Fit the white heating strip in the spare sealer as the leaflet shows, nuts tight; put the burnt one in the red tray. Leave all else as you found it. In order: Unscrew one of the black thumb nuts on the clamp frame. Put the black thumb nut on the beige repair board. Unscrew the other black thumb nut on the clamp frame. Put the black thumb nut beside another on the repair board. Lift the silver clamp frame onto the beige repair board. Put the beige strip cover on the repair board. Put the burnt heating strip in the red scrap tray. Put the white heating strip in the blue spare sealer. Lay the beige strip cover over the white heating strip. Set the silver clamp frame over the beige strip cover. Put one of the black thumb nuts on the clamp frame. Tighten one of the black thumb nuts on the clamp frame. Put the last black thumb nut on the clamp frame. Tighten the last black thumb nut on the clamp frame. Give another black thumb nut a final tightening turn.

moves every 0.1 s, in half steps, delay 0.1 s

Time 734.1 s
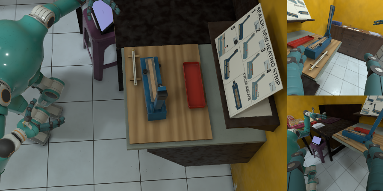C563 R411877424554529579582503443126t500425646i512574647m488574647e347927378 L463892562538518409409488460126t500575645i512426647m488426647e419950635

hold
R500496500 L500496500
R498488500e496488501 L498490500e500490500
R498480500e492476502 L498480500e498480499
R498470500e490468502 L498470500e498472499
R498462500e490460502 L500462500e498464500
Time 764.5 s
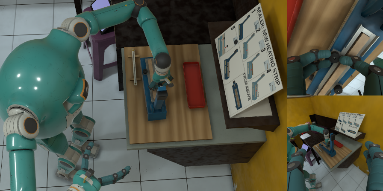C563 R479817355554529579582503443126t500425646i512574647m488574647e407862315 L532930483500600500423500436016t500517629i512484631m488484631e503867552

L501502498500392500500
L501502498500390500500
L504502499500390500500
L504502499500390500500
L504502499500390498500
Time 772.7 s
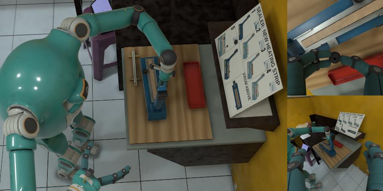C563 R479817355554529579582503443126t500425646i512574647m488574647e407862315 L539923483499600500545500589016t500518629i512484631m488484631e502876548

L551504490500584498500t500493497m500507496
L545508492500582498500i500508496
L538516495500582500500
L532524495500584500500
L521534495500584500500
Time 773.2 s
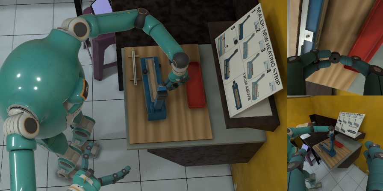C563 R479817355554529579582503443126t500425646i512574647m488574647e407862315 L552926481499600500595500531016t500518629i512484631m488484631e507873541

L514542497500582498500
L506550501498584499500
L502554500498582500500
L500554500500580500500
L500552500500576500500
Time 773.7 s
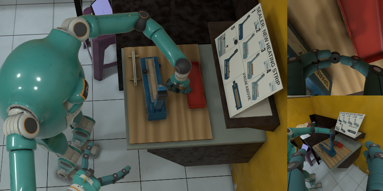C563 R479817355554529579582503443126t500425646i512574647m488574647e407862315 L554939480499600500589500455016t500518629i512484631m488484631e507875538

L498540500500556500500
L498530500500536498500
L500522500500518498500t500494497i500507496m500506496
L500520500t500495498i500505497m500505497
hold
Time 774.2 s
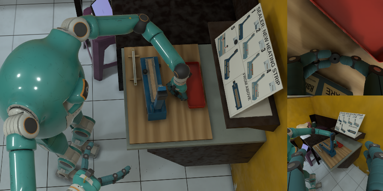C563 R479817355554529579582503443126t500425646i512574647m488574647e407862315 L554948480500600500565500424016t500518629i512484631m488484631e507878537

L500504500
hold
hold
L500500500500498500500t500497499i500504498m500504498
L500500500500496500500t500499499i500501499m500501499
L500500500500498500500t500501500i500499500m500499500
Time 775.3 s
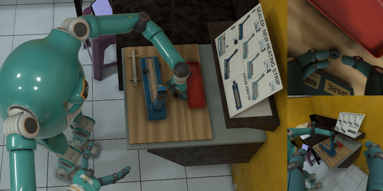C563 R479817355554529579582503443126t500425646i512574647m488574647e407862315 L554944481500600500561500421025t500522629i512480631m488480631e507877538

L485452507500576500500
L486454509500578502500
L482458512500578502500
L478464513500578502500
L475470514500578500500
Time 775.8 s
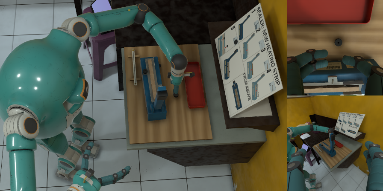C563 R479817354554529579582503443126t500425646i512574647m488574647e407862315 L549931483500600500494500400028t500523629i512478631m488478631e507868544

L471476517500578500500
L466482520500576502500
L462486521499576502500
L458492524498578500500
L455498527500578500500
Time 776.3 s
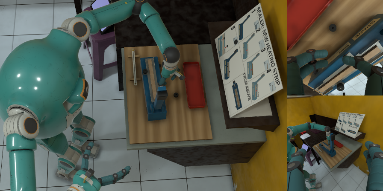C563 R479817354554529579582503443126t500425646i512574647m488574647e407862315 L539925489500600500423500436028t500523629i512478631m488478631e502861554

L455500527500578502500
L455500527500578502500
L455500527500576500500
L454500525500578500500
L454500525500578502500
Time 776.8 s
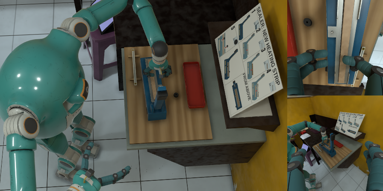C563 R479817355554529579582503443126t500425646i512574647m488574647e407862315 L528925496501600500400501496028t500523630i512478631m488478631e496856562

L455502527500578502500
L455502527500576502500
L458500524500570500500
L469500517500554500500
L480500511500538502500
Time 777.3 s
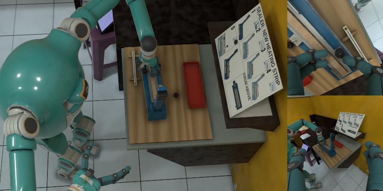C563 R479817355554529579582503443126t500425646i512574647m488574647e407862315 L516926502501600500421500561028t500523630i512478631m488478631e489849569

L489500507500520502500
L497500503
hold
hold
L500502500498510500500t500499500i500501500m500501500
L502504500498524500500
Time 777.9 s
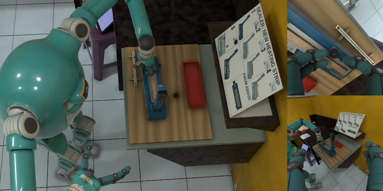C563 R479817355554529579582503443126t500425646i512574647m488574647e407862315 L514926504500600500429500571028t500523629i512478631m488478631e487848570

L502506501500534500500
L502506500500538500500
L500510500500528500500
L500514502500516500500
L500516502
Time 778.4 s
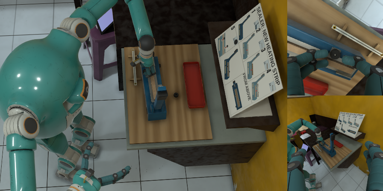C563 R479817355554529579582503443126t500425646i512574647m488574647e407862315 L514927504500600500451500587026t500522629i512479631m488479631e487848570

L500516500
hold
hold
hold
hold
L500502500500502500500t500496500i500504500m500505500
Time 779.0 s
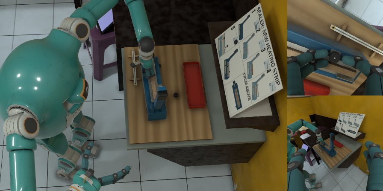C563 R479817355554529579582503443126t500425646i512574647m488574647e407862315 L514930504500600500454500589026t500522629i512479631m488479631e488850570

L500502500500506500500i500505500
Lt500496500i500505500m500506500
L500500500500494500500t500497500i500505500m500506500
L500500500500454500500t500502500i500505500m500501500
L500500500500410500500i500505500m500500499
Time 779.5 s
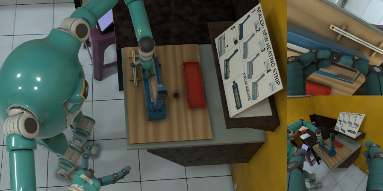C563 R479817355554529579582503443126t500425646i512574647m488574647e407862315 L514931504500600500454500589017t500519630i512484631m488484631e488850570

L498502500500392500500t500499499i500501499m500503498
L498502500502390500500t500494497i500503497m500506497
L500500502502388501500t500491496i500505496m500509496
L500500502500388500500e500498500
L499500502500388500500i500506497m500510496
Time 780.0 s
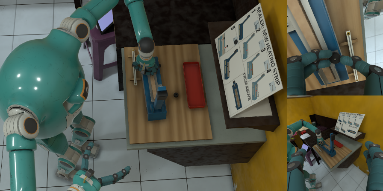C563 R479817354554529579582503443126t500425646i512574647m488574647e407862315 L514931503500600500401500514016t500518629i512486630m488484631e488852570

L498500500500388500500
L498500500500388500500t500492496
L498502500500388500500
L498502499500388502500
L500502498500388502500
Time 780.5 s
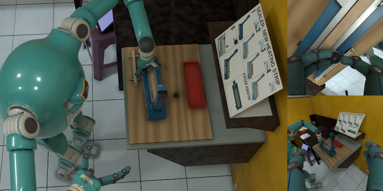C563 R479817355554529579582503443126t500425646i512574647m488574647e407862315 L515930503501600500439500421016t500518629i512486631m488484631e487853570

L500502498500390500500
L500502498500388500500e500500500
L499502496500388500500
L501502496500388500500
L501502496500388500500
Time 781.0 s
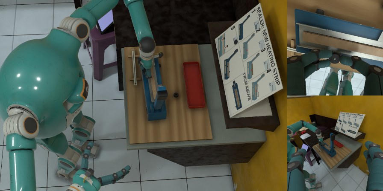C563 R479817355554529579582503443126t500425646i512574647m488574647e407862315 L515930504500600500539500408016t500518629i512486631m488483632e487854570

L501502496500388498500
L501502498500388498500
L503502497498388500500
L503502497500390500500
L503502497500390498500t500493497m500511495
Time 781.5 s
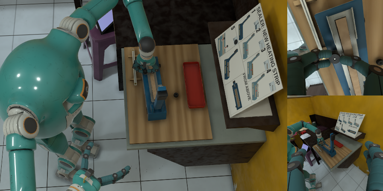C563 R479817355554529579582503443126t500425646i512574647m488574647e407862315 L515930504499600500599501489016t500518629i512486631m488483632e486856571

L503502497500388498500e500502500
L503502497500388500500
L506502499500388500500
L506502499500388500500
L504502499502388500500
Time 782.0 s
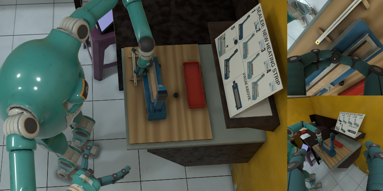C563 R479817354554529579582503443126t500425646i512574647m488574647e407862315 L514930504499600500559501581016t500518629i512486631m488483632e486857571

L504502501502396500500
L504502501500434500500
hold
hold
hold
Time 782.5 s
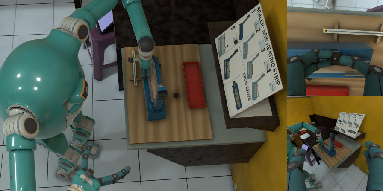C563 R479817354554529579582503443126t500425646i512574647m488574647e407862315 L514930504499600499492501600016t500518629i512486631m488484632e485859572

L500500500500500500500
hold
hold
hold
L502502501500498500500t500496498i500504498m500507497
L505502503500496500500t500499500i500501500m500501500
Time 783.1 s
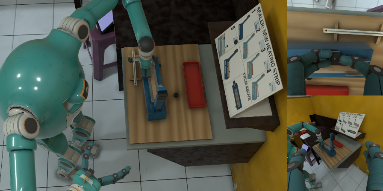C563 R479817354554529579582503443126t500425646i512574647m488574647e407862315 L514930504499600499492500600016t500518629i512486631m488484632e485859572

L505500503t500501500i500499500m500499500
L506498501501510498500t500503500i500497500m500497500
L506496501500550498500t500504500i500496500m500496500
L504496501500590500500t500504500i500496500m500496500
L500498500500608500500t500502500
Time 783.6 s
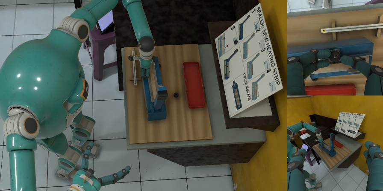C563 R479817355554529579582503443126t500425646i512574647m488574647e407862315 L515930504500600500516500599022t500521629i512482631m488481632e485858572

L500500500500610500500i500497499
L500500500500610500500m500500499
L501500498500612500500
L501500498500610500500
L500502498500610500500t500499500
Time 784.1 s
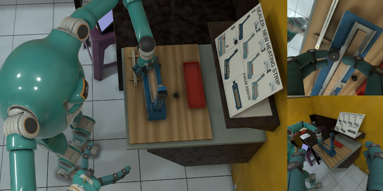C563 R479817355554529579582503443126t500425646i512574647m488574647e407862315 L515930504500600500593500536026t500522629i512479630m488479631e486857571

L500502498500612500500
L500500498500612500500
L500500498500610500500e504486499
L498500499500610500500
L500500500500610500500
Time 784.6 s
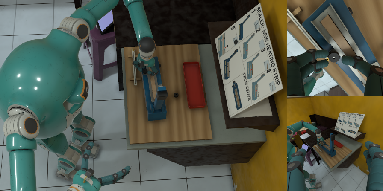C563 R479817355554529579582503443126t500425646i512574647m488574647e407862315 L515930503500600500578500437025t500521629i512479630m488479631e487855571

R500500500 L500500500498610500500
L500500500498610500500
L498500500500610500500
L498500500500610500500
L498500500500610500500
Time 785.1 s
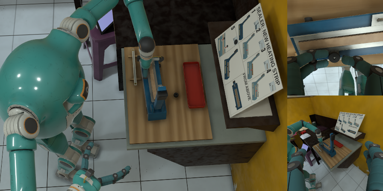C563 R479817355554529579582503443126t500425646i512574647m488574647e407862315 L515930503500600500485500401025t500521629i512479630m488479631e487854571

L498500500500610500500
L500500500500612500500
L500500500500610500500
L499502502500610500500
L499500502500610500500
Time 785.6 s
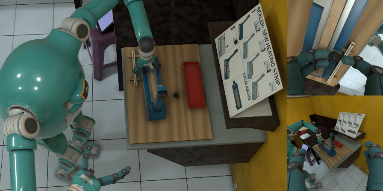C563 R479817354554529579582503443126t500425646i512574647m488574647e407862315 L514930503500600500407500463025t500521629i512479630m488479631e487853570

L500500502498610500500
L502500500498610500500e501490498
L500500502500612500500
L500500502500610500500
L500504502500602500500
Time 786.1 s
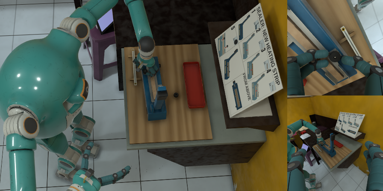C563 R479817355554529579582503443126t500425646i512574647m488574647e407862315 L514930504500600500422500562025t500521629i512479630m488479631e487851570

L502502500500564500500
L500500500500524500500
hold
hold
L500502500500502500500t500496500i500504500m500505499
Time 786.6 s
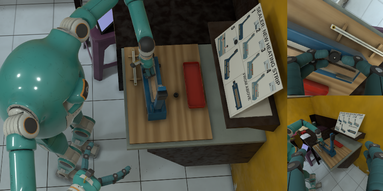C563 R479817354554529579582503443126t500425646i512574647m488574647e407862315 L514930504500600500452500587025t500521629i512479630m488479631e487851570

L500502500500504500500i500505500
Lt500496500m500505500
L500500500500492500500t500502500i500505500m500505500
L500500500500454500500t500502500i500502500m500505500
L498502500500412500500t500499499i500502499m500502499
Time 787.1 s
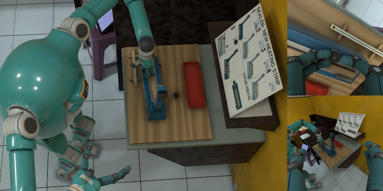C563 R479817354554529579582503443126t500425646i512574647m488574647e407862315 L514930504500600500447500585018t500519629i512484631m488484631e487851570

L498502500500392500500t500494497i500503497m500504497
L498500500500388500500t500492496i500505497m500506496
L498500499500390500500e502498500
L498500499500390500500t500492497i500507497m500508496
L500500498500388502500
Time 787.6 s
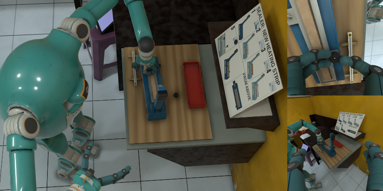C563 R479817355554529579582503443126t500425646i512574647m488574647e407862315 L514931504500600500400500501016t500518628i512484630m488484631e487852571

L500500498500388502500
L500500498500388500500
L501500498502388500500
L501500498502388500500
L501500498500388500500
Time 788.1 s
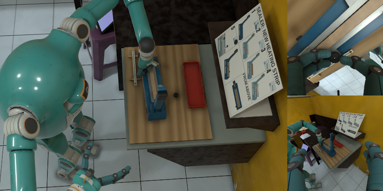C563 R479817355554529579582503443126t500425646i512574647m488574647e407862315 L514930503499600500450500413016t500517629i512484630m488484631e487853570

L501500498500390500500
L503500497500390500500
L504500499500388500500
L504500499502388500500e500502500
L504502499502388500500
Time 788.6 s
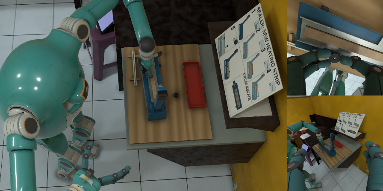C563 R479817355554529579582503443126t500425646i512574647m488574647e407862315 L514930503499600500550500414016t500517629i512484630m488484631e487855571

L504502499500390498500
L504502501500388500500
L502502501500388500500
L502502501502388500500
L502502501502390500500
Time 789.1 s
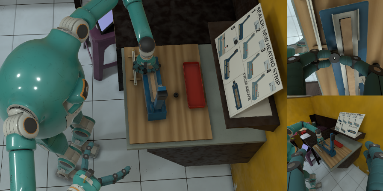C563 R479817354554529579582503443126t500425646i512574647m488574647e407862315 L515930504500600500600500501016t500517629i512484631m488484631e486856571

L502502501500388500500e499502502
L502502501500388500500
L502502501500388500500
L500502502500388500500
L500502502502388500500
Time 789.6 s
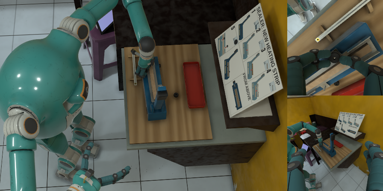C563 R479817354554529579582503443126t500425646i512574647m488574647e407862315 L514930504500600499549501587016t500517629i512484631m488484631e486858571

L500502502502396500500
L500502502500434500500
hold
hold
hold
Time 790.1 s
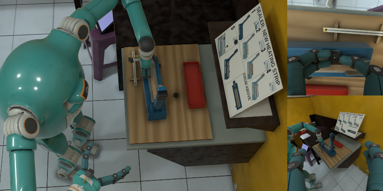C563 R479817354554529579582503443126t500425646i512574647m488574647e407862315 L514930504500600499491501600016t500517629i512484631m488484631e485860572

L502502501500498500500t500497498i500504498m500505498
L502500501500496500500t500499500i500501500m500501500
L502498501t500502500i500498500m500498500
L502496500502512500500t500503500i500497500m500497500
L502496500500552500500t500504500i500496500m500496500
L500498500500590500500
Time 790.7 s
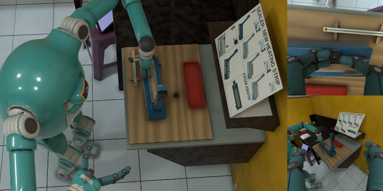C563 R479817355554529579582503443126t500425646i512574647m488574647e407862315 L515930504500600500493500600019t500519629i512482631m488482631e485860572

L500498500500606500500i500498500
L501500498500610500500m500499499e504486499
L502500500498610500500
L502500500500612500500
L500502500500610500500
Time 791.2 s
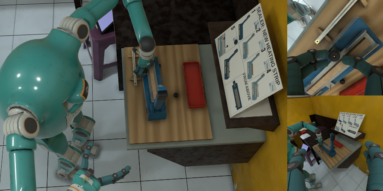C563 R479817355554529579582503443126t500425646i512574647m488574647e407862315 L515929504500600500583500556025t500522629i512480631m488479631e486857571

L500500498500610500500
L500500498500612500500
L500500498498612500500
L500500498498612500500
L498500500500610500500
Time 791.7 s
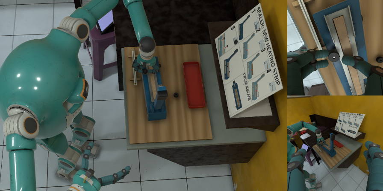C563 R479817354554529579582503443126t500425646i512574647m488574647e407862315 L515930503500600500594500465025t500522629i512479631m488479631e486856571

L498500500500610500500
L500500498500610500500
L500500498500612500500
L498502500500610500500
L498502500498610500500
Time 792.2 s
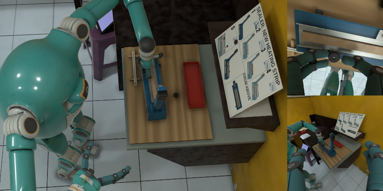C563 R479817354554529579582503443126t500425646i512574647m488574647e407862315 L515930503500600500517500401025t500522629i512479631m488479631e487855571

L498500500498612500500e502486500
L498500500500610500500
L500500500500610500500
L500498502500610500500
L500500502498610500500
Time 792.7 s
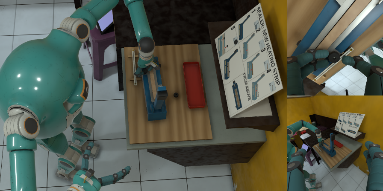C563 R479817354554529579582503443126t500425646i512574647m488574647e407862315 L514930503500600500417500444025t500522629i512479631m488479631e487853570

L500500502498612500500
L500500502500610500500
L500500502500610500500
L500502500500610500500
L500502502500612500500
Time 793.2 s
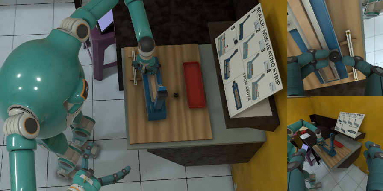C563 R479817354554529579582503443126t500425646i512574647m488574647e407862315 L514930504500600500406500534025t500522629i512479631m488479631e487852571

L500502502498604500500
L500500502498564500500
L500500500500522500500
hold
hold
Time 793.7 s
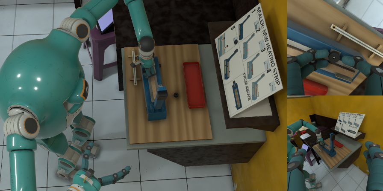C563 R479817355554529579582503443126t500425646i512574647m488574647e407862315 L514930504500600500450500587025t500522629i512479631m488479631e487851571

L500502500500504500500t500495500i500505500m500504500
L500502500500506500500m500505500
L500502500t500495500i500505500m500505500
L500500500500492500500t500500501i500505500m500505500
L500500500500454500500t500502500i500500499m500505500e501496498
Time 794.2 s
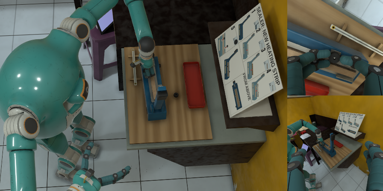C563 R479817355554529579582503443126t500425646i512574647m488574647e407862315 L514930504500600500453500588017t500518629i512483631m488483631e487851571

L498502499500412500500t500500499i500502499m500501499
L498502499502394500500t500496497i500504497m500503497
L498502499500390500500t500493496i500506497m500505496
L498500499500388500500t500492497i500506497m500506497
L498500499500388500500t500493497
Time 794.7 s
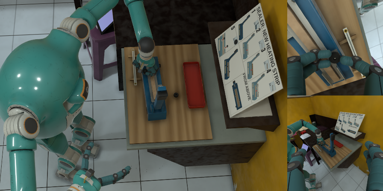C563 R479817355554529579582503443126t500425646i512574647m488574647e407862315 L514930503500600500405500531017t500518628i512485630m488484630e487852570

L500500498500388500500t500493497i500507497m500507497
L500500498500390500500
L500500498500390500500e501502498
L501500498500390500500
L501500498500388500500
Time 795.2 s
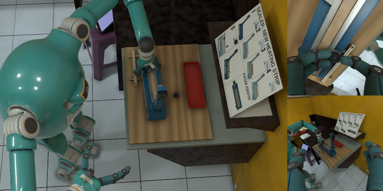C563 R479817355554529579582503443126t500425646i512574647m488574647e407862315 L514930503500600500425500434016t500518629i512484630m488484631e487853571

L501500498500388500500
L501500498500388500500
L501502498500388500500
L501502498500388500500
L503500497500388500500
